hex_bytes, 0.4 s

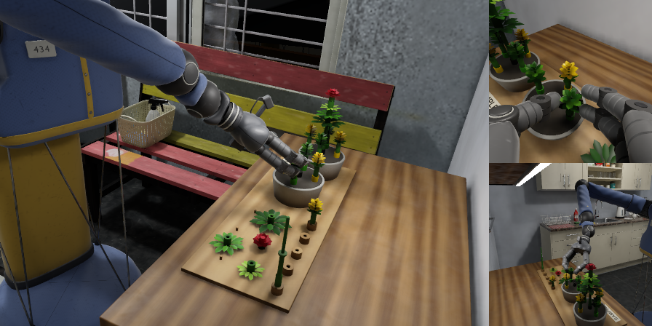R 148 438 875, 80 56 19, 23 0 -97, 26, tips 0 -25 176, 15 24 178, -15 23 178. Base. Camera 571, 4 46 89, 100 -8 0

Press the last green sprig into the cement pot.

7B380882A800800800EE0800800800800800800800800800800800800
